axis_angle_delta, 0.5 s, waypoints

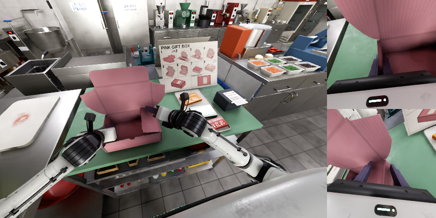R 523 -73 80, 80 35 -48, -2 -79 -61, 66. L 532 157 20, 78 -3 -63, -4 -100 -1, 9. Base. Head -15 46. Camera 147 -21 478, 67 -19 -72, -27 -96 0

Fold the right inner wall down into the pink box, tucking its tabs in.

right position: 0.3 1.0 -3.0; rotation: -1.00 0.06 0.00 19.7; gripper: 5.0
left position: -0.1 -0.2 -0.2; rotation: -0.19 -0.97 -0.14 1.3; gripper: 0.5
base: 0.0 0.0 0.0
head: 0.2 -0.2
